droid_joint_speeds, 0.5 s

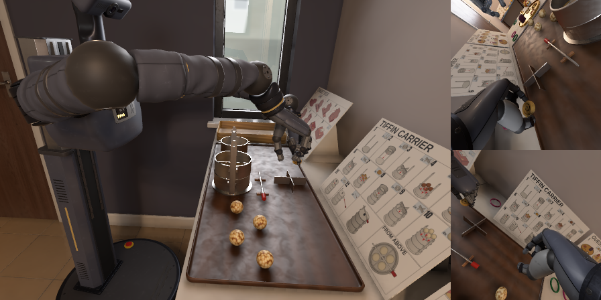R joints 107 33 -104 89 77 -59 50, 641 -109 196, 0 0 -100, 97 22 0, 10, tips 15 29 125, 16 64 125, 6 43 75, -10 40 66, -21 39 60. L joints 85 29 -96 50 125 -54 -75, 706 181 62, 21 2 -98, -19 98 -2, 21, tips 15 -22 124, 15 -71 125, 6 -44 66, -9 -41 59, -21 -41 54. Torso joints 628. Base. Camera 574 -708 454, -15 91 -39, 98 18 3

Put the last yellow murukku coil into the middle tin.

[0.00, 0.00, -0.01, 0.00, 0.00, 0.01, 0.01, 0.90, 0.000, 0.000, 0.000, 0.000, 0.000, 0.000, 0.000, 0.000, 0.000, 0.000, 0.000, 0.000, 0.000, 0.000, 0.000, 0.51, -0.09, -0.61, 0.83, -0.55, 0.66, 1.67, 0.93, 0.000, 0.000, 0.000, 0.000, 0.000, 0.000, 0.000, 0.000, 0.000, 0.000, 0.000, 0.000, 0.000, 0.000, 0.000, 0.003, 0.000, 0.000, 0.000]
